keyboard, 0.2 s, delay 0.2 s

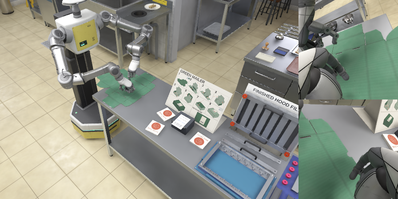R -183 1191 1379, -16 98 13, 96 19 -20, 31, tips 14 18 123, 16 83 124, 6 47 81, -11 43 71. L -153 1179 1550, -5 99 9, 31 -7 95, 40, tips 12 -11 134, 16 -88 135, 6 -47 79, -11 -43 70. Base. Camera 1245, 0 68 73, 100 1 0

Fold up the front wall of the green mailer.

R> d45 f3 w7 e7 x4 thumb 1 1 -4 index 0 2 -1 middle 0 1 0 ring 0 0 1 L> d18 r1 w8 k2 e8 l1 z6 thumb 1 1 -1
